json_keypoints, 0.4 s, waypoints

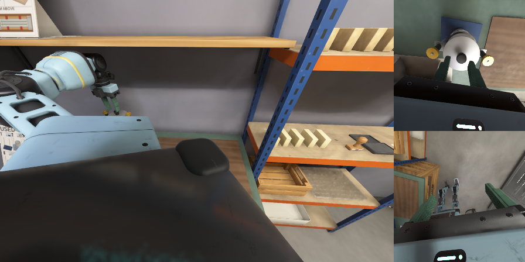R 431 -259 483, 0 -1 -100, 0 -100 1, 110. L -36 795 281, 0 0 -100, 77 -64 0, 40. Base. Head 64 38. Camera 85 78 599, 34 71 -62, 90 -44 0
{"right": {"points": [431.1, -258.1, 603.2, 431.3, -193.8, 482.8, 431.6, -323.8, 483.6]}, "left": {"points": [-36.4, 795.6, 400.7, -13.0, 776.3, 280.8, -58.8, 814.6, 280.6]}, "base": [0.0, 0.0, 0.000], "head": [1.118, 0.664]}

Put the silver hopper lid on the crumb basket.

{"right": {"points": [430.7, -258.1, 603.3, 430.9, -193.8, 482.9, 431.3, -323.8, 483.7]}, "left": {"points": [-113.6, 788.1, 408.4, -90.3, 769.0, 288.5, -136.1, 807.2, 288.4]}, "base": [-0.2, -0.1, 0.000], "head": [1.116, 0.664]}
